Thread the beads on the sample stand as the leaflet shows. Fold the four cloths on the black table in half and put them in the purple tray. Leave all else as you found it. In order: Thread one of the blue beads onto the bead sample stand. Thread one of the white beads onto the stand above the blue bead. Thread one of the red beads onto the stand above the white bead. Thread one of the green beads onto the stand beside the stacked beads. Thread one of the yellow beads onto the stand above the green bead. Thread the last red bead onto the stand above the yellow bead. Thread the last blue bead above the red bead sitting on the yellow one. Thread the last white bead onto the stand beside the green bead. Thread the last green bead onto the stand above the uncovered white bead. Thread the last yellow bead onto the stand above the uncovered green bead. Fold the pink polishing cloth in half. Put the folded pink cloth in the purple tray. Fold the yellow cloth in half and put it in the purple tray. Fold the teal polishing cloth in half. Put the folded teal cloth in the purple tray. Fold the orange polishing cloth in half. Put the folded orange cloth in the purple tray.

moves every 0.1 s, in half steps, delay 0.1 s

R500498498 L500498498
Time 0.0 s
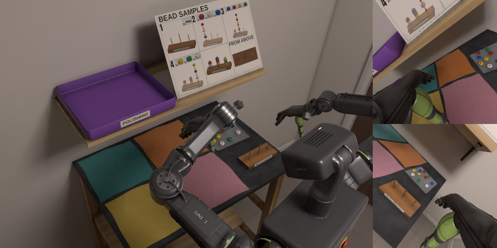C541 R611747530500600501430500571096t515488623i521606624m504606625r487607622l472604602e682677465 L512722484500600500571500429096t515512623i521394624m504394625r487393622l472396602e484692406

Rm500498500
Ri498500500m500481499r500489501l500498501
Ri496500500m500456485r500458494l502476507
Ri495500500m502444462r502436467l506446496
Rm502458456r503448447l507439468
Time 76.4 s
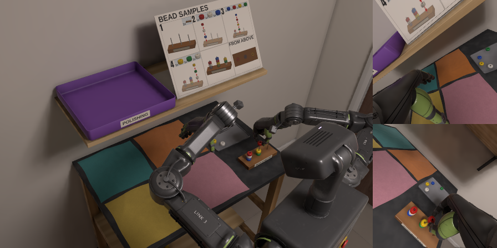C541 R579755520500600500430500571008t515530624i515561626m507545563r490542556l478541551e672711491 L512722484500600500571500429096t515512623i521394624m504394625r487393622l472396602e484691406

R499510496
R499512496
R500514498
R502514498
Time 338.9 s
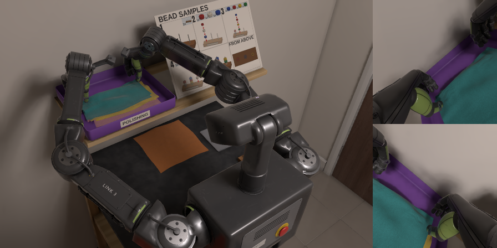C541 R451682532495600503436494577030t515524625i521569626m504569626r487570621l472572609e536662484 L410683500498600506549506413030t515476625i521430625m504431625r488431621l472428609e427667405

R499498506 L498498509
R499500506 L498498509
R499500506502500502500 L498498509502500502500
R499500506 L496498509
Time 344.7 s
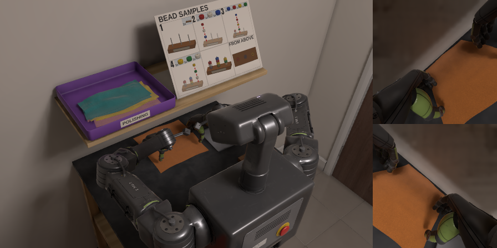C541 R511770547495600504436494577054t515512625i521581626m504582626r487582621l472584609e600697503 L468771518497600506547507412054t515487625i521419625m504418625r487418621l472416609e444702428

R471510536495500495500 L471508538495500495500
R482504520497502496500 L482502520
L491498506500500500500
R500496498 L496496499
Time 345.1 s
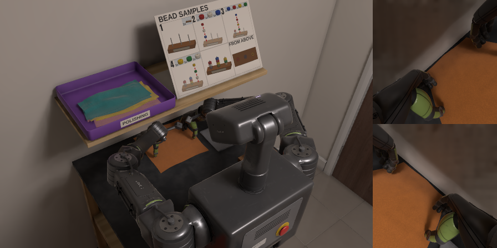C541 R505773555498600499436499577054t515512625i521581626m504582626r487582621l472584609e587698504 L463774526500600502547502412054t515487625i521418625m504418625r487418621l472416609e450705432

hold
hold
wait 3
R497498496 L499496496
L497496496
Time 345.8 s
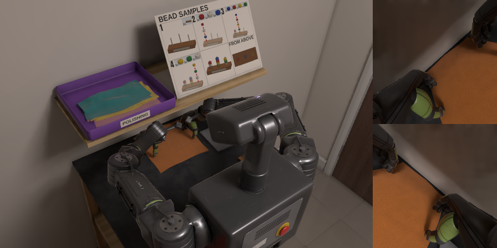C541 R505773555498600500437499577054t515512625i521581626m504582626r487582621l472584609e587698504 L463773526500600502547502412054t515487625i521418625m504418625r487418621l472416609e451705432

hold
hold
hold
R502500500 L500502502
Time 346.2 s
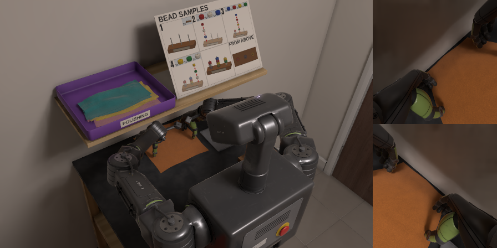C541 R505773554498600500437499577054t515512625i521581626m504582626r487582621l472584609e587698504 L462773526500600502547502412054t515487625i521418625m504418625r487418621l472416609e451705432

R503504504 L501506506
R502508502 L503510504
R500508498 L500510500
R499508496 L499510496
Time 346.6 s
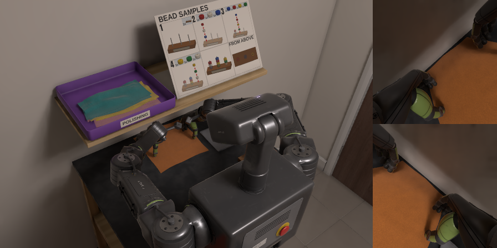C541 R506774555498600500437499577054t515512625i521581626m504582626r487582621l472584609e586699504 L463775528500600502547502412054t515487625i521418625m504418625r487418621l472416609e453706433

R499508496 L499508496e508520500
R499508496 L499506496e505522497
R499506496 L499508496t501501500e509520502
Rm500501500
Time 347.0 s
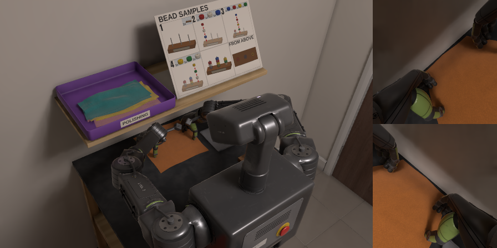C541 R505776555498600500437499577054t515512625i521581626m504581625r487582621l472584609e586700504 L462777527500600502547502412054t514488625i521418625m504418625r487418621l472416609e453709433

Rt500499500
Lt501501500
L499508496500500500500
hold
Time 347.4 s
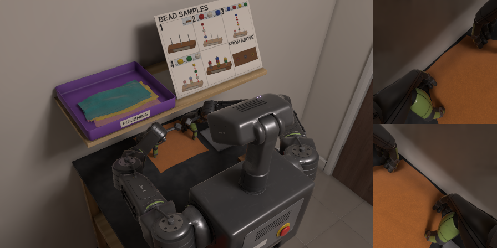C541 R505776555498600500437499577054t515512625i521581626m504581625r487582621l472584609e585700504 L462777528500600502547501412054t515488624i521418625m504418625r487418621l472416609e454709433

hold
R501502496 L501504496
R501500496t500505500i500495500m500495500r500495500l500495500 L501502496500500500500t501495500i500505500m500505500r500505500l500506500
Lm500505500
Ri500495500r500495500l500495500 Li500505500r500505500l500506500e502510498
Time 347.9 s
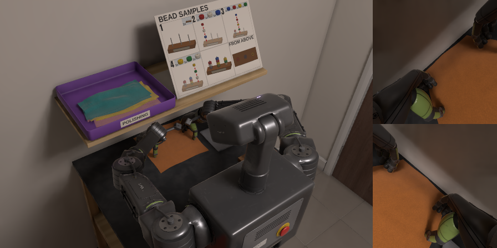C541 R505776555498600500437499577052t515513625i521579626m504581625r487580622l472582609e586700504 L462777528500600501547501412052t515487624i521420626m504419625r487421621l472419609e454709433

Rt500504500i500494500m500495500r500495500l500495500 Lt500495500i500505500m500505500r500505500l500506500
Rt500505500i500494500m500495500r500495500l500495500 L499502496i500505500m500505500r500505500l500506500
R500500498i500494500m500495500r500495500l500495500 Lt500495500i500506500m500505500r500505500l500506500
Rt500505500i500494500m500495500r500495500l500495500 Lt501500500i500506500m500505500r500505500l500506500
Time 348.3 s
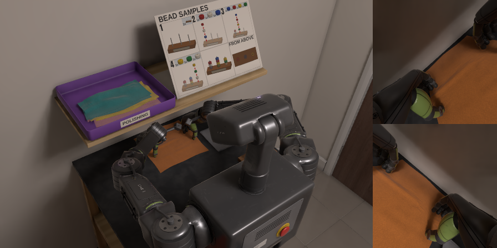C541 R506776555498600500437499577043t515515625i521572626m504575625r487573622l472575609e586700504 L462777527500600501547501412045t515486624i521425626m504425625r487427621l472427609e454710433

Rt500506500i500494500m500495500r500495500l500495500 Li500506500m500505500r500505500l500505500
Ri500493500m500495500r500495500l500495500 Li500507500m500505500r500504500l501505500
Rt501507500i500493500m500495500r500495500l500495500 Li500508499m500505500r500504500l501505500
Rt501508500i500493500m500494500r500495500l501495500 Li500503499m500505500r500504500l500505500
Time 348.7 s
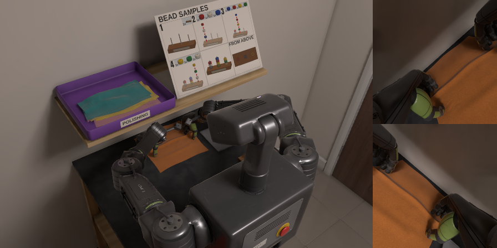C541 R505776555498600500437499577035t514517625i521564626m504570626r487567622l472569609e586700504 L462777528500600502547502412041t515486624i521428626m504431625r487432621l472433609e454710433

Rt501509500i500493500m500494500r500495500l501495500 Lm500505500r500504500l500505500
Rt500510499i500493499m500494499r500495500l500495500 Lm500505500r500504500l500505500
Rt500504499i500493500m500494500r500495500l500495500 Lm500505500r500504500l500505500
Ri500494500m500495500r500495500l500495500 Lm500505500r500504500l500505500
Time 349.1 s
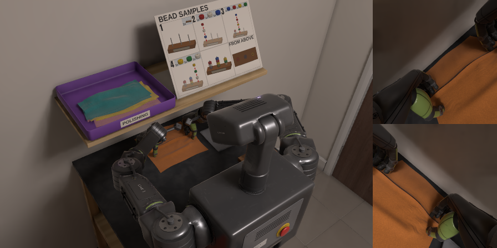C541 R506776555498600499437499577022t515522625i521556626m504563625r487561622l472563609e586700504 L462777528500600501547501412036t515485624i521431625m504437625r487437621l472440609e454710433

Ri500494499m500495500r500495500l500495500 Lm500505500r500504500l500505500
Ri500494499m500495500r500495500l500495500 Lt500495500m500501500r500501500l500499500
Rm500495500r500495500l500495500 Lt500486498i500505499m500503498l500495500
Rm500495500r500495500l500495500 Lt501479497i500509498m500505498
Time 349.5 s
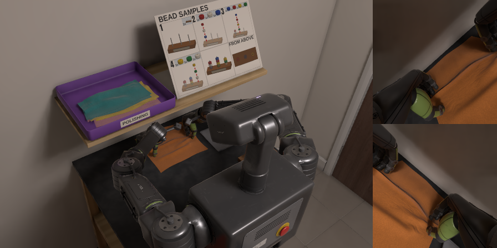C541 R505776555498600500437499577016t515522625i521549625m504558626r487555622l472557609e586700504 L462777528500600502547502412034t515484624i521431625m504438626r487441621l472443609e454710433

Rm500494500r500495500l500495500 Lt501476494i500512497m500508497r500501500l500498500
Rm500494500r500495500l500495500 Li500510498r500502500l500501500
Rt500505500i500502501m500499499r500496500l501496500 Lt501488497i500507499m500506499r500504500l500504500
Rt501514498i499497499m500497498 Li500505499m500505499r500504500l500504500
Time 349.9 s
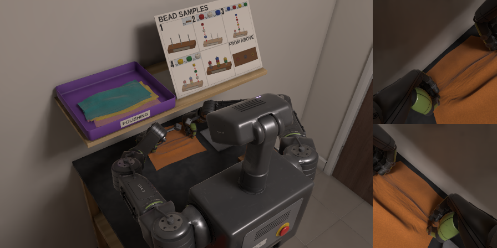C541 R505776555498600500436499577012t515523624i521547624m504553626r487549622l472551609e586700504 L462777527500600501547501412000t517459619i521444623m504445623r487442621l472440609e454710432

Rt502521495i499492497m501495497 Lt500496500i499505499m501505500r500505500l500504500
Rt502525492i498488495m501493497 Lt500496499i499505499m501506499r500505500l501504500
Rt502519494i499491496m501494498 Lt500495499i500506499r500504500l501504500
Rt502515495i499490495m500496499 Lt500494498m500506499r500504500l500504500
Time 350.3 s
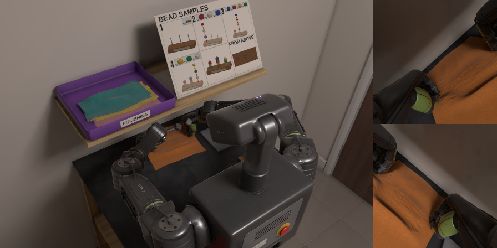C541 R506776555498600500437499577000t514537622i519546624m505547623r487547622l473549609e586700504 L462777528500600501547501412000t517457620i520447623m505449624r487448622l472445609e454710432

Lt500493498i500506499r500503500l500503500
Rt503515495i497491496m500497500 Lt500492497i499506498m500507498r500503500l500503500
Rm500497499 Li499508498r500503500l500503500
Rm500496499 Lt501491497m500506498
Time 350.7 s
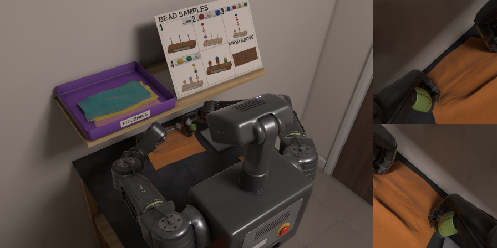C541 R506776555498600500437499577000t515540622i523546624m504546624r487547622l473549609e586700504 L462777528500600501547501412000t517457620i521448624m504451624r487451622l472449609e454710433

Rt502515494 Lm501506498
Lt501490497i500508497m501507498
Rm501496498 Lt501489496i500509496
Lm500507497
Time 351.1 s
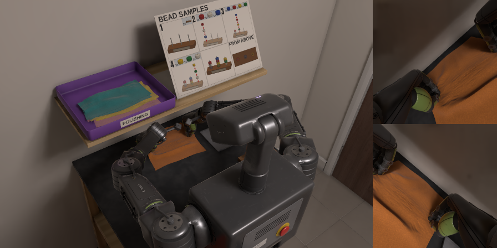C541 R505776555498600500437499577000t514540622i523546624m504545624r487547622l473549609e586700504 L462777528500600502547501412000t517457621i521448624m505453625r487453622l472451609e454710432

Li499509497
Lt501488496
R500496498 L501500496t501488495i498510496
R500492498 L499496496
R500486498 L499490496t501487495i498511496
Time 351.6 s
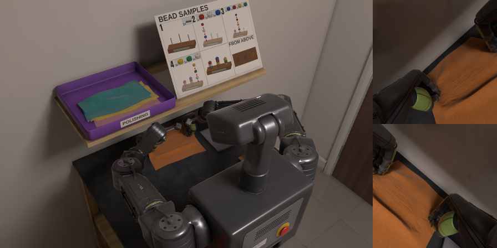C541 R506776555498600500437499577000t515540622i523546624m505545624r487547622l473549609e586700504 L462777528500600501547501412000t516456622i522448625m503454625r487453622l472451609e454710433

R499482496 L499484496
R499482496 L499482496
R501482496 L499482496i500512495
R502484498 L499484496
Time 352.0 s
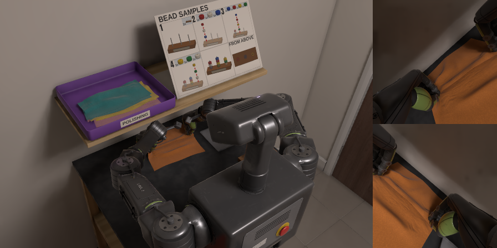C541 R505773555498600500437499577000t515540622i523546624m505545624r487547622l473549609e586699504 L462774527500600501547501412000t516456622i520448626m504455625r487453622l472451609e453709432

R500486498i497494496m500500498r500504500l500504500 L500488498
L500492498i499512495
Rt502511496i498495497m499501499
Rt501500500i500498499m499502501
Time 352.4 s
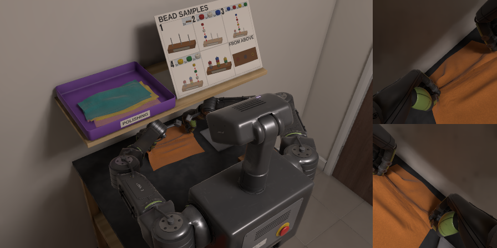C541 R506771555498600500437499577000t515541622i521548625m505547623r487550622l473552609e587698504 L462772528500600501547501412000t516456622i522448625m504455624r487453622l472451609e452708432

Rt500495501i501500500m499502501
Rm500502501
hold
Rt501503499i499497499m500499500
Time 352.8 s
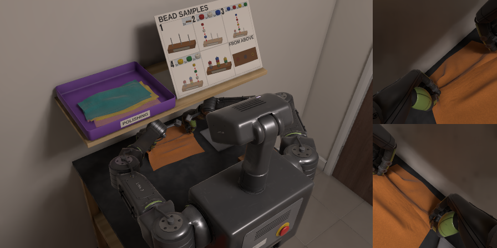C541 R506771555498600500437499577000t514538622i522550625m504549624r487551622l473553609e587698504 L462772528500600501547501412000t516455622i522448625m504455624r487453622l472451609e452708432

R499496496t500500502i500502501m500501501
R499496496500498500500t500499502i500503501m500504501r500502500l500501500
R497494496t501498502i500509501m500509501r500507500l500505500
R497494496498498498500t501501500i500505500m500505500r500504500e492492500
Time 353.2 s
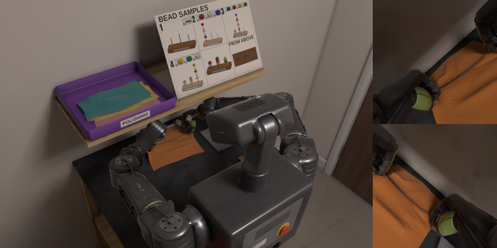C541 R505771555498600500436499577001t514537624i521552626m504553625r487553622l473554609e587698504 L462772528500600501547501412000t516455622i522448625m504455624r487453622l472451609e452708432

R497492495497496496500t501497500i500508500m500507500r500507500l500506500
R497494495497496496500t500499500i500503500m500502500r500502500l500504500
R497496495t500494500i500506500m500507500r500507500l500507500
R497496495496498499500t500498500i500502500m500502500r500502500l500504500
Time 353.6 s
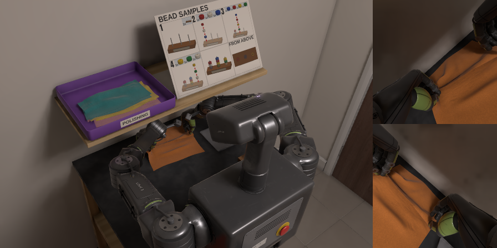C541 R505770555500600497434502575008t515535624i521559626m504558625r487559622l473560609e586697505 L462772528500600501547501412000t516455622i522448625m504455624r487453622l472451609e452707432

R497496495495498497500t500493500i500506500m500507500r500507500l500507500
R497496496497498496500t500498500i500502500m500502500r500502500l500502500
R497496496497500496500t500493500i500507500m500507500r500507500l500506500
R500498498495500497500t500498500i500502500m500502500r500502500l500501500
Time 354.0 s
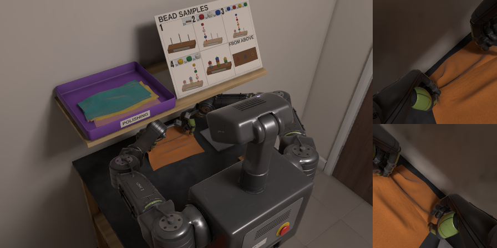C541 R504770554502600494434506574020t515530624i521564625m504565625r487565622l473567609e584697505 L462772528500600501547501412000t516455622i522448625m504455624r487453622l472451609e452707432

R500500498495500497500t500493500i500507500m500507500r500507500l500507500
R501502496495500495500t500498500i500502500m500501500r500502500l500502500
R501504496495500495500t500493500i500506500m500506500r500506500l500507500
R501508496497500496500t500499500i500501500m500501500r500501500l500501500
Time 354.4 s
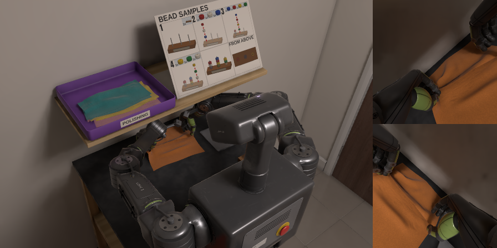C541 R505771554506599490434511574030t515524624i521570626m504569625r487570622l473572609e582697505 L462772528500600501547501412000t516455622i522448625m504455624r487453622l472451609e452707432

R501506496497500496500t500495500i500505500m500505500r500505500l500505500
R501504496
R499504496
R501508496
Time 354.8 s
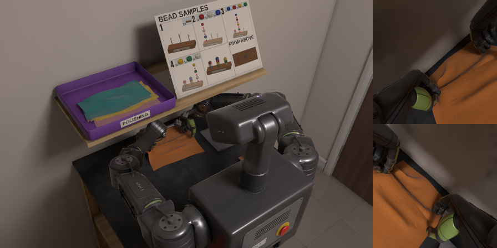C541 R505773554507599488434513574039t515520624i521574626m504574625r487575622l472576609e581698505 L462772528500600501547501412000t516455622i522448625m504455624r487453622l472451609e452707432

R502508498
R500508498
R498506498
R496502501
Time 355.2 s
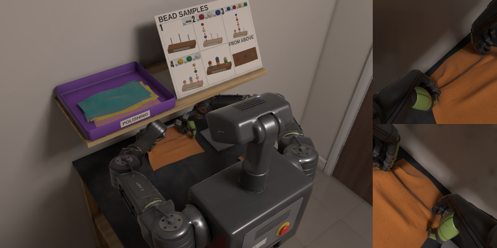C541 R505775554507599488434513574039t515520624i521574625m504574625r487575622l472577609e580699504 L462772528500600501547501412000t516455622i522448625m504455624r487453622l472451609e452707432

R495500503
R493500507
R492500510
R493500507i499503500m500503501
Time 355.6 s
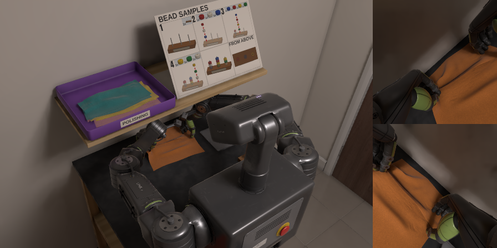C541 R504775556507599488434513574038t515520624i521572625m504573625r487575622l472577609e578700504 L462772527500600501547501412000t516455622i522448625m504455624r487453622l472451609e452707432

R495500503
hold
R500498500i500504501m500504501
hold
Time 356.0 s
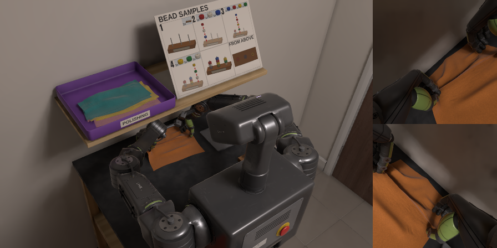C541 R503775557507599488434513574038t515519624i520573625m504572625r487575622l472577609e576701504 L462772527500600501547501412000t516455622i522448625m504455624r487453622l472451609e452707432

Rm500504501
Rm500504501
Ri501503500
hold
Ri501503500
R501498496502500500500m500504501
R503496493504500501500
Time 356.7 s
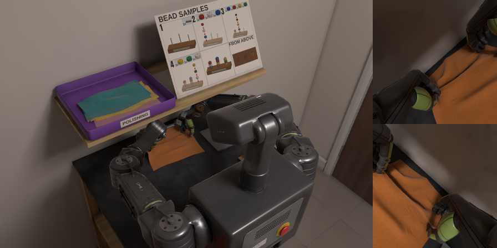C541 R503775557507599489434513574040t515519624i521575625m504574625r487575622l472577609e576701504 L462772528500600501547501412000t516455622i522448625m504455624r487453622l472451609e452707432

R503496493509500504500
R503496493510500508500i500499500
R503498493510500510500
R505500493510500508500i499498500m500498500e518496500
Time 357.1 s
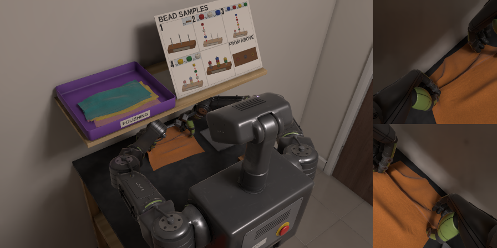C541 R503775557503600495434506575043t515519624i522576625m504578626r487575622l472577609e580700504 L462772528500600501547501412000t516455622i522448625m504455624r487453622l472451609e452707432

R502502491507500507500m500497499
R501500494505500505500
R501500494
Rm500499500
